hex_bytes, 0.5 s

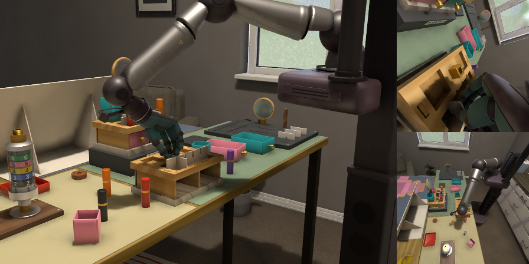R -77 353 1150, 41 89 -19, 46 -2 89, 4, tips 15 36 124, 21 56 125, 4 54 126, -12 47 120, -28 52 109. Base. Camera 452, 0 24 97, 100 -1 0

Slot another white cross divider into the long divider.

8037FF7A881175B812DF28017E67FF7FF8147F57FC83B7F680089380E8018777FF800800800
